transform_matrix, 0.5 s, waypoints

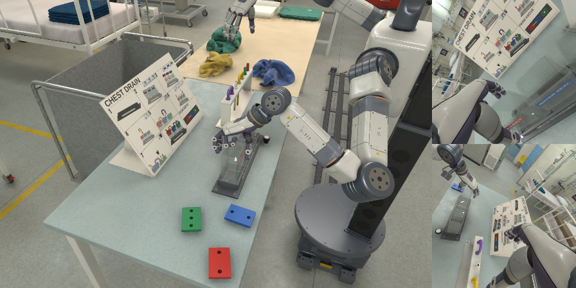R 539 210 351, 0 0 -100, 16 99 0, 96, tips 15 -12 123, 21 106 124, 4 106 125, -13 107 122, -28 104 102. L 331 572 125, -5 22 -97, -97 -26 -1, 80, tips 15 1 124, 24 -94 125, 6 -94 125, -10 -41 61, -22 -39 55. Camera -31 1167 724, 45 -63 -63, -81 -59 0
right matrix: -0.987 0.163 0.003 0.539 0.163 0.987 -0.003 0.210 -0.004 -0.003 -1.000 0.351; gripper: 0.096; thumb: 0.015 -0.012 0.123; index: 0.021 0.106 0.124; middle: 0.004 0.106 0.125; ring: -0.013 0.107 0.122; little: -0.028 0.104 0.102
left matrix: 0.252 -0.966 -0.053 0.331 -0.941 -0.258 0.221 0.572 -0.227 -0.006 -0.974 0.125; gripper: 0.080; thumb: 0.015 0.001 0.124; index: 0.024 -0.094 0.125; middle: 0.006 -0.094 0.125; ring: -0.010 -0.041 0.061; little: -0.022 -0.039 0.055

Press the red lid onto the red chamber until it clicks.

left matrix: 0.252 -0.966 -0.053 0.331 -0.941 -0.258 0.221 0.572 -0.227 -0.006 -0.974 0.145; gripper: 0.079; thumb: 0.015 0.000 0.124; index: 0.023 -0.095 0.125; ring: -0.010 -0.040 0.066; little: -0.021 -0.039 0.058
